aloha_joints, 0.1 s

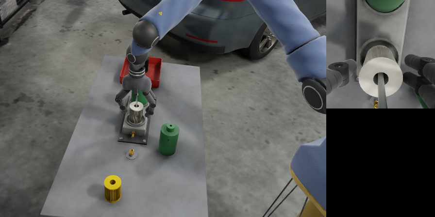R joints -21 124 -1 113 -56 21 -29, 581 -627 108, -3 1 -100, -90 43 3, 72, tips 0 -48 177, 15 46 178, -15 47 178. Torso joints 596. Base. Camera 926 240 928, -36 -67 -65, -91 39 10
[-0.364, 2.169, -0.014, 1.967, -0.981, 0.370, -0.513, 0.47, 0.000, -0.048, 0.177, 0.015, 0.046, 0.178, -0.015, 0.047, 0.178, 0.596, 0.000, 0.000, 0.000]

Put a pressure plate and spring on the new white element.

[-0.325, 2.171, -0.024, 1.981, -0.990, 0.368, -0.510, 0.47, 0.000, -0.048, 0.177, 0.015, 0.046, 0.178, -0.015, 0.047, 0.179, 0.596, 0.000, 0.000, 0.000]
